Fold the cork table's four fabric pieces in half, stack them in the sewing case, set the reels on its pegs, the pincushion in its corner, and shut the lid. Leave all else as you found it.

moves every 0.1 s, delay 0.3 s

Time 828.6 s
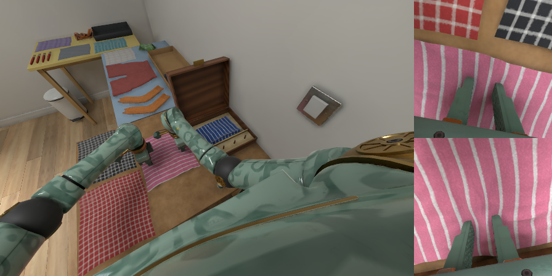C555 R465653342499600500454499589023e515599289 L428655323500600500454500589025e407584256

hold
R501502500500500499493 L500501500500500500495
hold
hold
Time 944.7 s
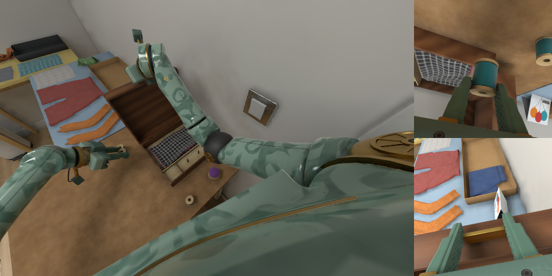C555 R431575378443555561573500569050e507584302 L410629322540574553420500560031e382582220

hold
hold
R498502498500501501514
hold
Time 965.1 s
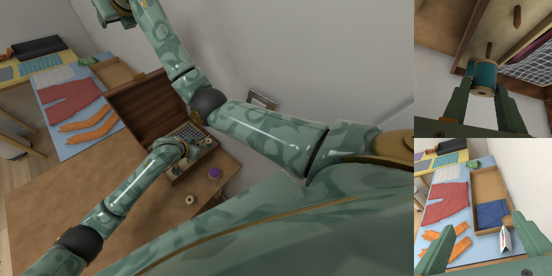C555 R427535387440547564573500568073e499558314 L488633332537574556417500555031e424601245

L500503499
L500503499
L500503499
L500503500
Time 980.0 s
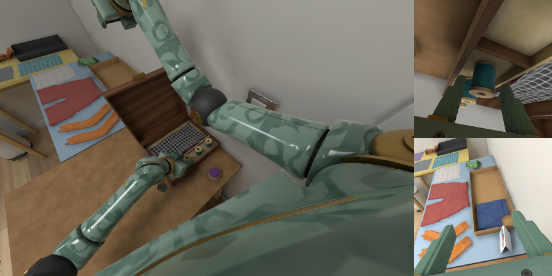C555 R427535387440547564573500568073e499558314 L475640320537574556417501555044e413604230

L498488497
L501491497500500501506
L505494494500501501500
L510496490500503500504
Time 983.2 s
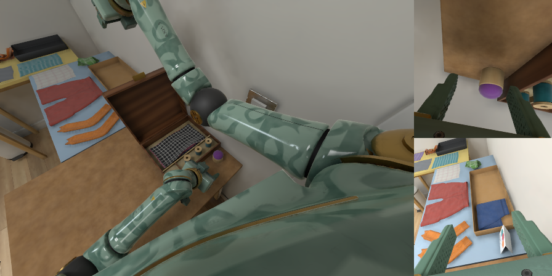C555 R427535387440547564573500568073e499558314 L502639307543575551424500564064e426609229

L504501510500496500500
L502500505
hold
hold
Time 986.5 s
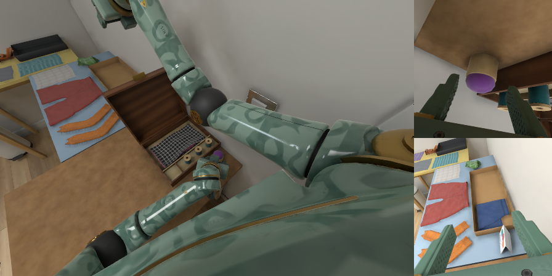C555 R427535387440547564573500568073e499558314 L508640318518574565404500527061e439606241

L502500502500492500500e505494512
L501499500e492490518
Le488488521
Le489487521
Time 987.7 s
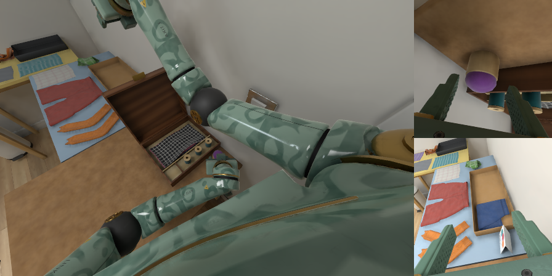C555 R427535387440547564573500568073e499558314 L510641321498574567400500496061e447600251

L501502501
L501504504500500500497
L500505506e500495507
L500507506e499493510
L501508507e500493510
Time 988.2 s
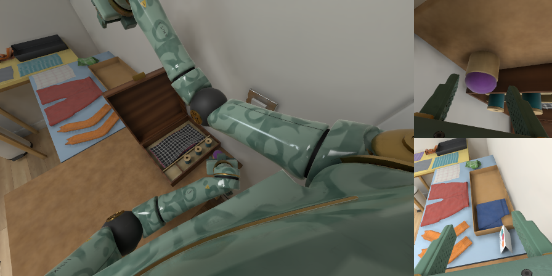C555 R427535387440547564573500568073e499558314 L511642321497574567400500496061e448600252

L500508507e501493509
L500508507e501492509
L501507506e502492508
L501506506e502493508
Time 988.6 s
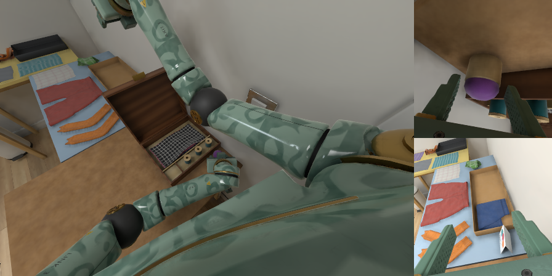C555 R427535387440547564573500568073e499558314 L511645324497574567400500495058e448597255

L500505504e501494507
L500502502
hold
hold
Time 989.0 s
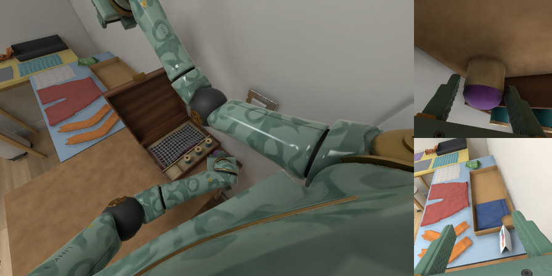C555 R427535387440547564573500568073e499558314 L511648327497574567400500495058e449594259

L500500500500500500497
L500500500
L500499500500500500497
L500499499
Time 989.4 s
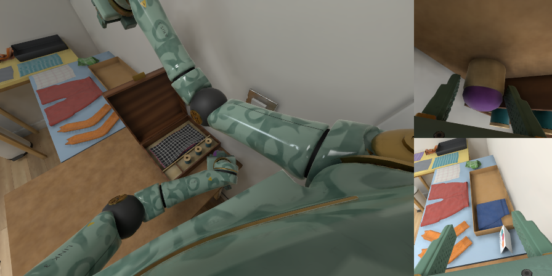C555 R427535387440547564573500568073e499558314 L511648328497574567400500495056e449593260

L500500499500500500497
hold
L500500500500500500497
L500499500
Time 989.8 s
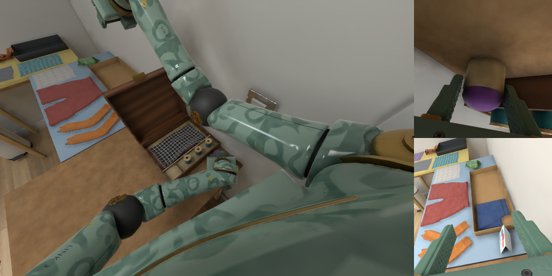C555 R427535387440547564573500568073e499558314 L511648328497574567400500495049e449593260

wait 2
L501494499
L501489497
L499488496
L498489497
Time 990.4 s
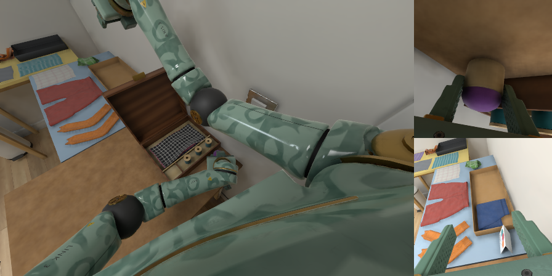C555 R427535387440547564573500568073e499558314 L511648328497574567400500495048e449593260

L498489497
L497488496
L494488494500501501500
L491488492500502500500
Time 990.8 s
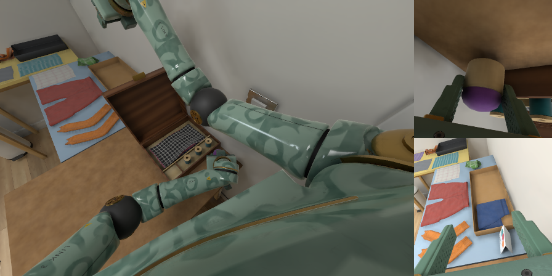C555 R427535387440547564573500568073e499558314 L510644327497574567400500495048e447593259

L487488490500503500500e478501499
L483488487500504500500e474500498
L480489485500505501500e470501494
L478490483500506501500e468500492
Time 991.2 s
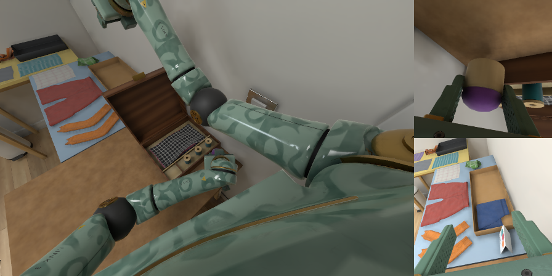C555 R427535387439547564573501568073e499558314 L508639324498574567400500497048e443594258

L477492484500506500500e468499492
L477494485500506500500e468498492
L476496486500505500500e467496491
L473497487500505500500e466493490
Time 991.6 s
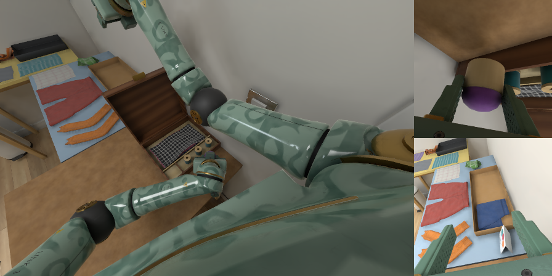C555 R427535387439547564573500568073e499558314 L498633317504574567400500506048e426594255

L470498488500506500500e462489489
L467499489500507501500e460486488
L467499491500506500500e462483486
L469499493500506500500e465482486
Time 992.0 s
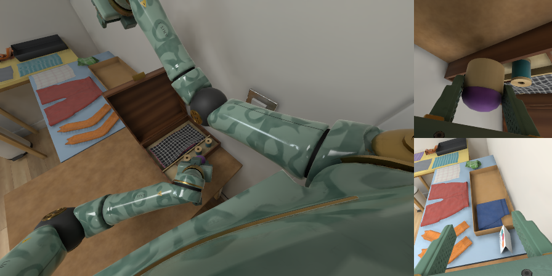C555 R427535387439547564573501568073e499558314 L487631311510574566401500514048e411591251

L473499494500505500500e471483487
L478500496500504500500e477486489
L483500498500504500500
L486501499500503500500
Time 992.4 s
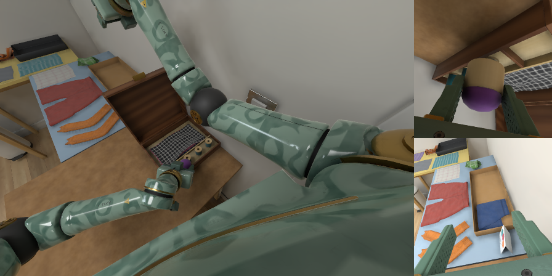C555 R427535387440547564573500568073e499558314 L473631307516574565403500524048e396584245

L489502499500503500500
L490503500500503501500
L491504500500502501500
L493505500500502500500
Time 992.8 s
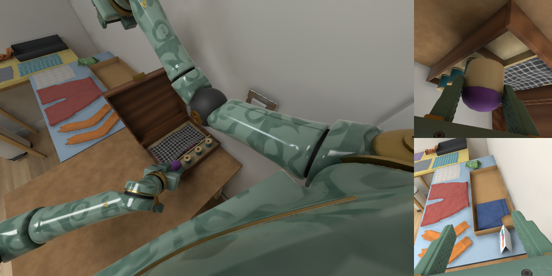C555 R427536387440547564573500568073e499558314 L466632306519574564404501528048e390580242

L494506500
L496506501500501500500
L499504501500501500500
L500501500
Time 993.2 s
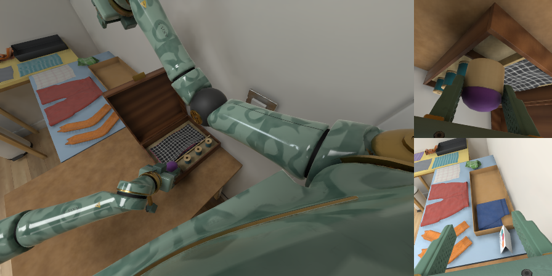C555 R427535387440547564573500568073e499558314 L462633306521574563405500532048e387578240

hold
hold
L500501500
L500502500
L500503499
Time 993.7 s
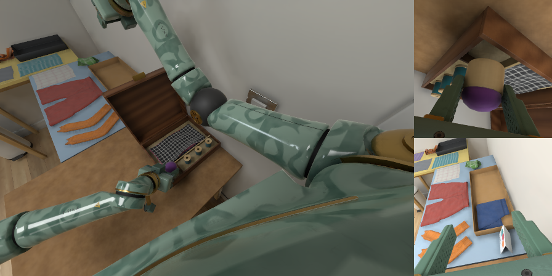C555 R427535387440547564573500568073e499558314 L461635306522574563406500533048e387578239

L501504499
L501504499
L500504500
L500505500
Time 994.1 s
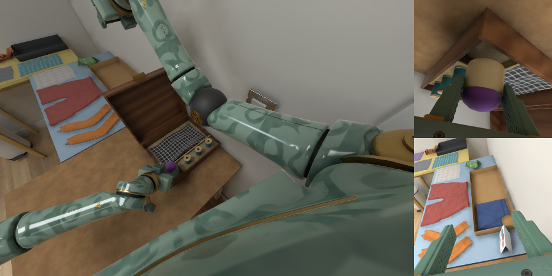C555 R427535387440547564573500568073e499558314 L461636306522575563406500533048e387578239

L500505499
L500505499
L501505499
L501505499
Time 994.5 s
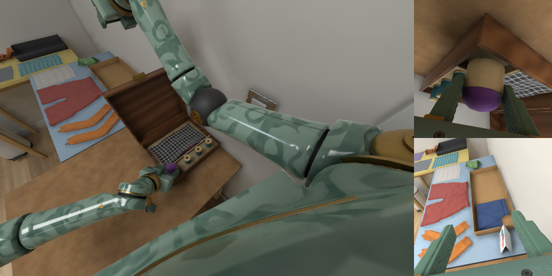C555 R427535387440547564573500568073e499558314 L461639306522574563406500533048e387580238

L500504500
L500503500
L500502500e500499502
L500501499e499498502
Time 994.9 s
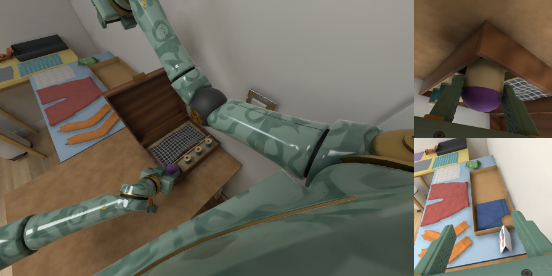C555 R427535387440547564573500568073e499558314 L461641306522575563406500533048e388581238

hold
hold
L500500500500500500513
hold
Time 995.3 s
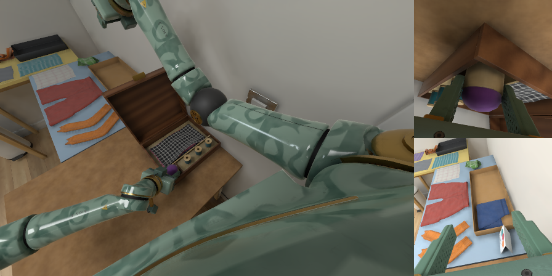C555 R427535387440547564573500568073e499558314 L461642306522574563406500533048e388581238

hold
L501499500
hold
hold
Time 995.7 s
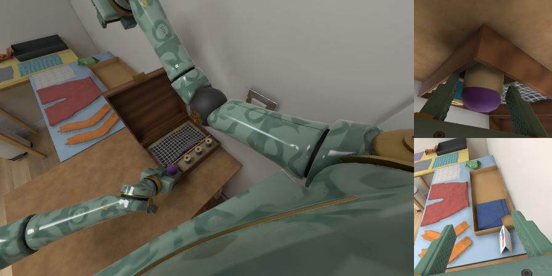C555 R427535387440547564573500568073e499558314 L461642306522574563406500533061e388581238

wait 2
L501494497500500500503
L501488494500500500504
L499486493
L498487493500500500503
L496487493
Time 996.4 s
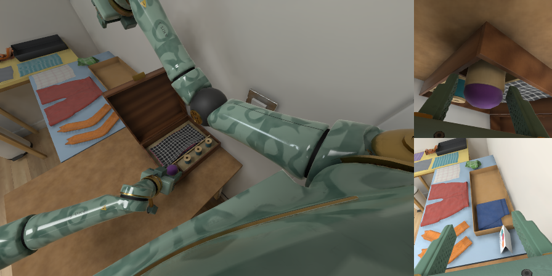C555 R427535387440547564573500568073e499558314 L461640305522574563406500533065e388580238

L495487493500500500503
L493488493
L491489493500501500505
L489489491
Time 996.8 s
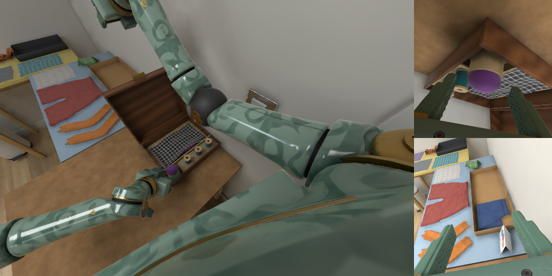C555 R427535387440547564573500568073e499558314 L460634302522574563406500533071e385578236

L487488490500502500505e487485490
L484488489e485482488
L481489488499502501506e485482483
L479490487499503501500e484480479
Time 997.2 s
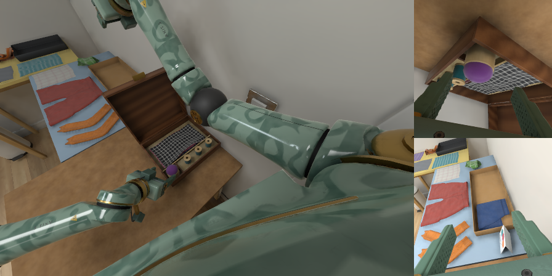C555 R427535387440547564573500568073e499558314 L456630299523574563406500534081e381574232

L477490486500504500507
L475490485499504500500
L473490485499504500507
L471490484499505501500
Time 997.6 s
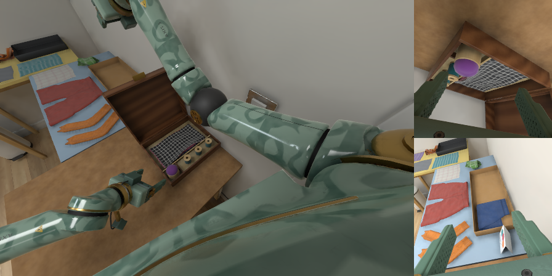C555 R427535387440547564573500568073e499558314 L446624293526575561408500539094e372564222

L468491483499505501509
L466491483499505501500
L468492484499505500500
L480495490
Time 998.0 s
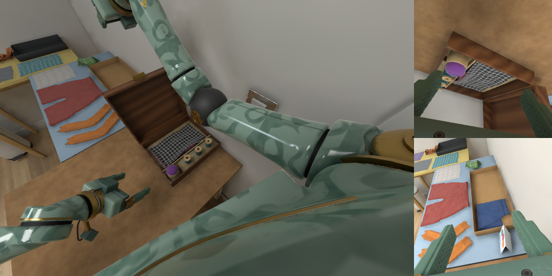C555 R427535387439547564573500568073e499558314 L432620286529576558411500545110e367552207

L493498497
hold
hold
R504511492500500499500
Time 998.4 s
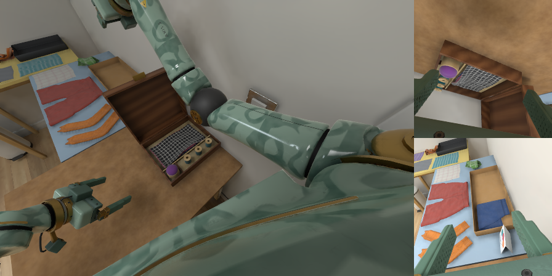C555 R427535387440547564573500568073e499558314 L423617281532576556413500549110e367546198

R508522485
R510526484499500499500
R509526485
R508525487499500499500e510524493
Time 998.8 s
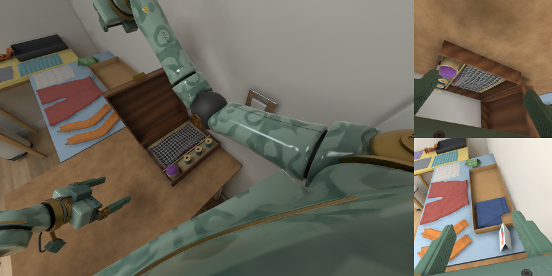C555 R429540384440548564573500568073e501564312 L423618281532576556413500549110e367546198

R507524488499500499500
R507522490498500499500
R505521491
R503520494499500499500
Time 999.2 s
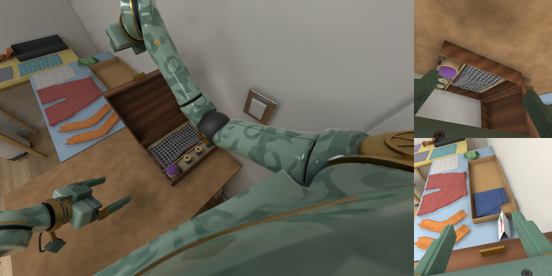C555 R432551378441549564573500568073e504575309 L423618281532576556413500549110e367546198

R502519496
R501518498499500499500
R501517499
R501516499499500499500
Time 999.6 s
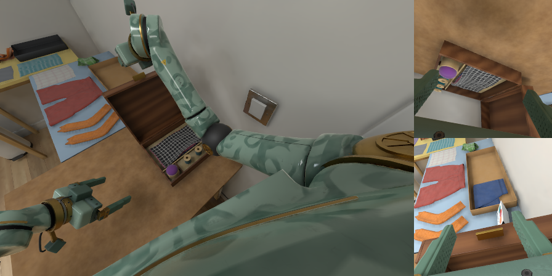C555 R434559375441551563573500568073e506580306 L423618281532576556413500549110e367546198

R500515499
R500513500
R501512500
R501508500
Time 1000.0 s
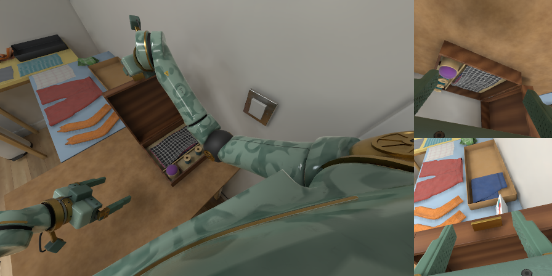C555 R434567375442552562573500568073e507584303 L423618281532576556413500549110e367546198

hold
hold
hold
R498501502
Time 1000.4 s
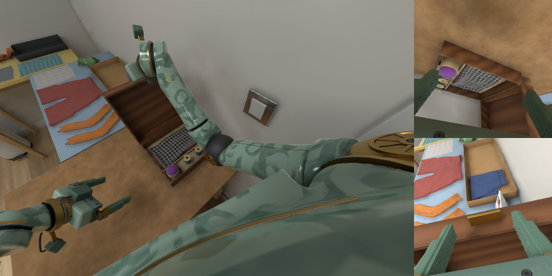C555 R434571375442553562573500568073e508586301 L423618281532576556413500549110e367546198

R496504504500500499496
R494506507
R493507508500500500500
R493508508
R493508508500500500497
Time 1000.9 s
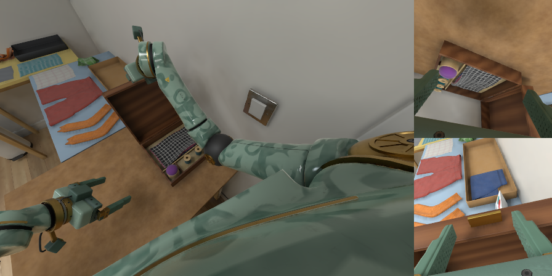C555 R433573377442553562573500568069e507585301 L423618281532576556413500549110e367546198

R494506507
R495504506
R497502503
hold
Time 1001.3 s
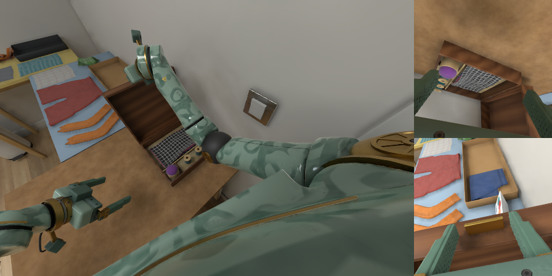C555 R430576380442553562573500568066e505584301 L423618281532576556413500549110e367546198

hold
R501499499500500500495
hold
R500500500500500500495
